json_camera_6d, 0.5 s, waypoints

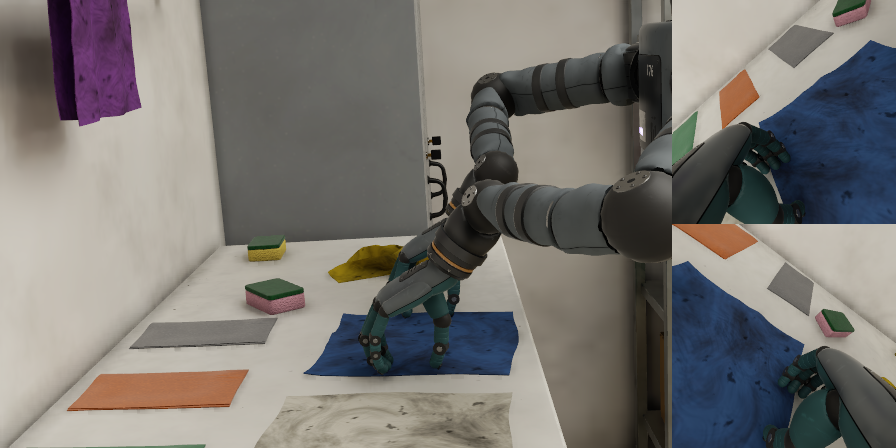R 134 123 1317, 5 99 15, -97 2 22, 46, tips 15 16 124, 21 77 125, 4 78 125, -12 78 122, -28 80 109. L 93 167 1116, 8 97 25, 97 -2 -23, 46, tips 15 -16 124, 21 -77 125, 4 -77 125, -12 -78 121, -28 -80 110. Camera 401, -8 -98 -19
{"right": {"position": [0.134, 0.123, 1.317], "rotation": [-0.216, 0.153, -0.964, -0.975, 0.020, 0.222], "gripper": 0.046, "thumb": [0.015, 0.016, 0.124], "index": [0.021, 0.077, 0.125], "middle": [0.004, 0.078, 0.125], "ring": [-0.012, 0.078, 0.122], "little": [-0.028, 0.080, 0.109]}, "left": {"position": [0.093, 0.167, 1.116], "rotation": [0.219, -0.258, 0.941, 0.972, -0.021, -0.232], "gripper": 0.046, "thumb": [0.015, -0.016, 0.124], "index": [0.021, -0.077, 0.125], "middle": [0.004, -0.077, 0.125], "ring": [-0.012, -0.078, 0.121], "little": [-0.028, -0.080, 0.110]}}

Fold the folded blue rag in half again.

{"right": {"position": [0.136, 0.128, 1.319], "rotation": [-0.218, 0.153, -0.964, -0.974, 0.029, 0.225], "gripper": 0.046, "thumb": [0.015, 0.016, 0.124], "index": [0.021, 0.076, 0.125], "middle": [0.005, 0.077, 0.126], "ring": [-0.012, 0.078, 0.122], "little": [-0.028, 0.080, 0.109]}, "left": {"position": [0.094, 0.171, 1.116], "rotation": [0.219, -0.257, 0.941, 0.972, -0.022, -0.232], "gripper": 0.046, "thumb": [0.015, -0.016, 0.124], "index": [0.021, -0.077, 0.125], "middle": [0.004, -0.077, 0.126], "ring": [-0.012, -0.078, 0.121], "little": [-0.028, -0.080, 0.110]}}
